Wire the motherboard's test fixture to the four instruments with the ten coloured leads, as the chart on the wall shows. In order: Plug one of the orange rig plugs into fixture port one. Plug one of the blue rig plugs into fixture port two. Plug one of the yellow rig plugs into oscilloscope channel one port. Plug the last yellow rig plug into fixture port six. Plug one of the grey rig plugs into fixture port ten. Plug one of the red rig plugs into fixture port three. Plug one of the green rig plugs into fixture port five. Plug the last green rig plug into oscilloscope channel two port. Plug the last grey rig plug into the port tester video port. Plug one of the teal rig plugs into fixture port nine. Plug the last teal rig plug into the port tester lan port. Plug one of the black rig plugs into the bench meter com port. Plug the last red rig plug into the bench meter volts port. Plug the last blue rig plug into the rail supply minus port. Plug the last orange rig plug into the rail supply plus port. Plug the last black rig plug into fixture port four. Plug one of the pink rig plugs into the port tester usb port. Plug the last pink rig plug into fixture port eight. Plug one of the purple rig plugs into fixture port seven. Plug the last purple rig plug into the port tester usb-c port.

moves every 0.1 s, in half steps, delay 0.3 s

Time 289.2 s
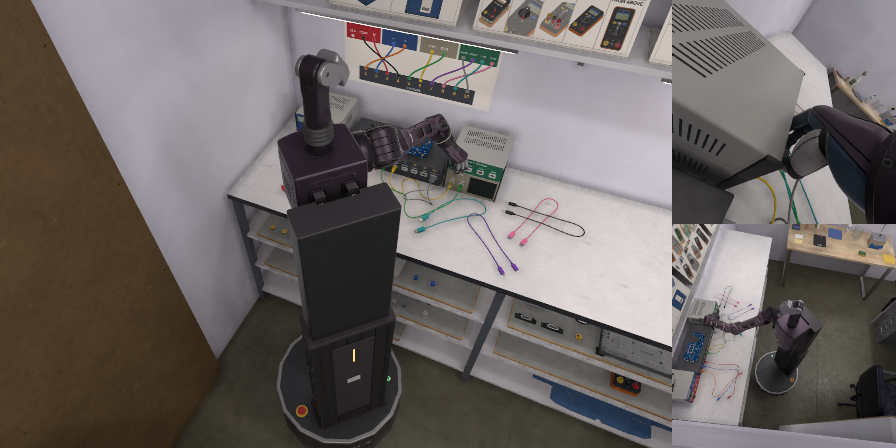C550 R599802566504600501586497448013t508527604i525550606m504554606r489548603l477545592e532742529

hold
hold
R497500507t508533484i492482492r501494498l500499500
R495498496t508532486i492483493m500486495
R490500483t507530487i492484493
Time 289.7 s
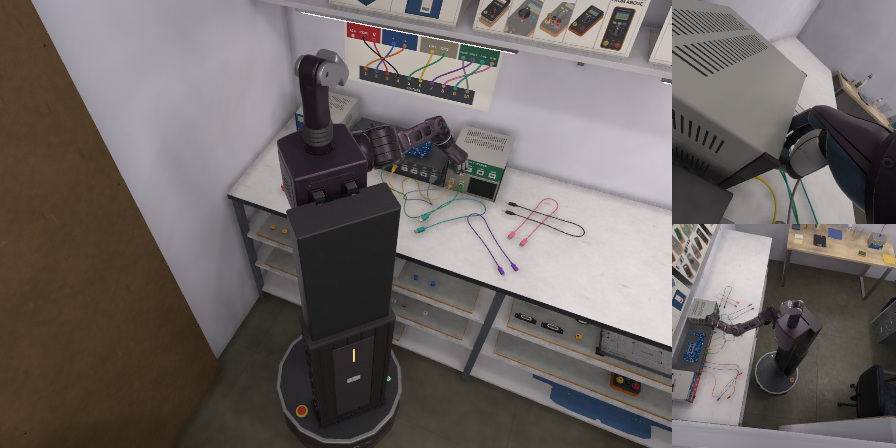C550 R599802566505600504587498451013t508527604i525550606m504554606r489547603l477545592e529744528

R479500470e456518489
R478500464500498500500t506530487
R482496471t506529488i495483493
R492498484
Rm500488495
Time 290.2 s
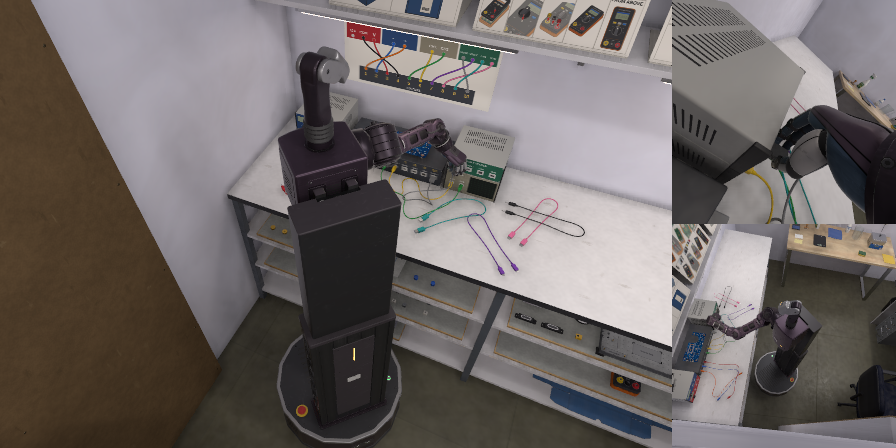C550 R597802563505600505588498453014t509526604i522551606m504553607r489544602l477544592e523747526

hold
hold
R496498498t506529488
R497498499499502498500
R501498506497504495500
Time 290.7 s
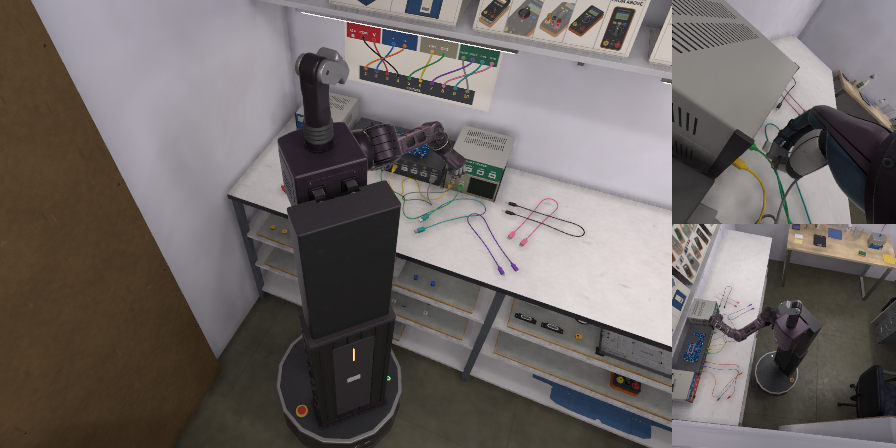C550 R596802560505600505588498453014t510526604i520551606m504553607r489543602l477544592e519748525

R504498514498508492500
R504498518496508490500
R504498514498508492500
R504496510
R501498506499502498500
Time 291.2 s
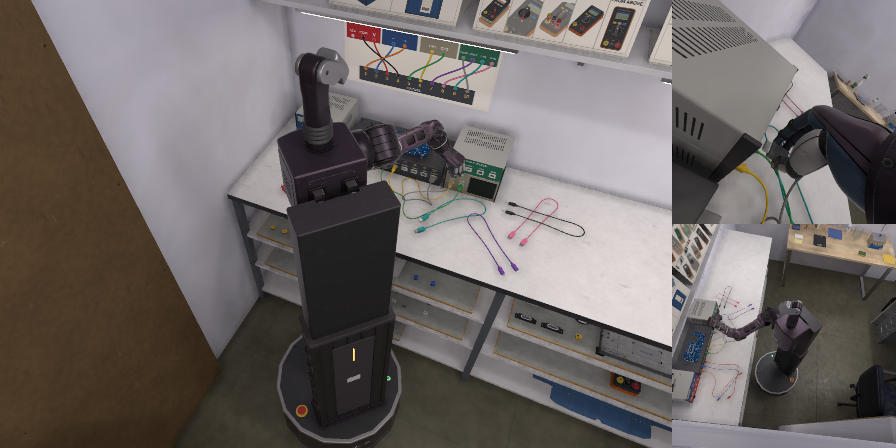C550 R596802562509600503586494450014t510525604i520551606m504553607r489543601l477544592e521748526

R501498506
R501498506
R501498506
R501498506
R503498505
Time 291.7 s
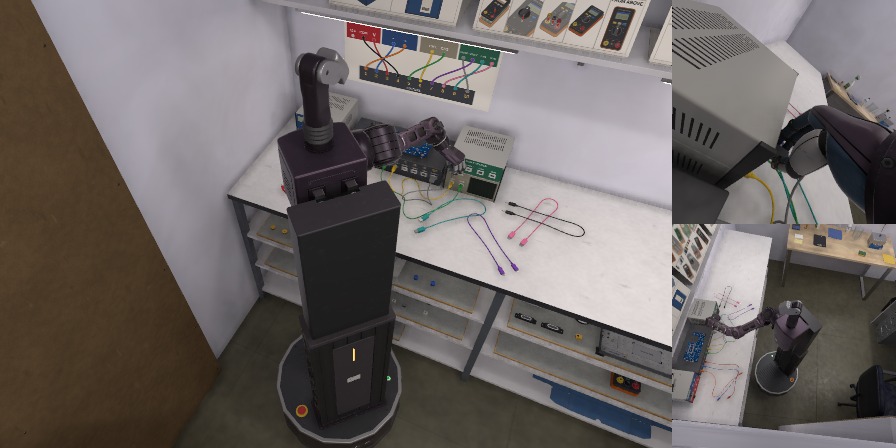C550 R597802564512599501585491448014t510525604i520551606m504553607r489543601l477544592e525746527

R503498505502500499500
R502498503
hold
hold
R501498506t507532486i497481492m500487495r501497499
